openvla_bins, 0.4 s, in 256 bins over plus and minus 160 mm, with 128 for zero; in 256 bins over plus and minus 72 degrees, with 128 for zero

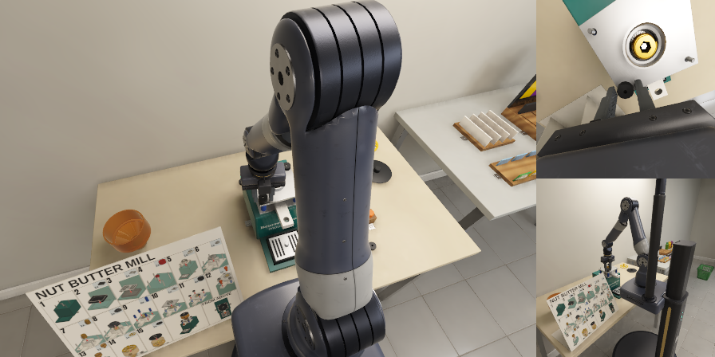R -14 52 750, 0 60 80, 99 -9 8, 33. Base. Head -17 53. Camera 850, 0 -61 -80

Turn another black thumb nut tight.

127 128 128 128 128 128 50 128 128 128 128 128
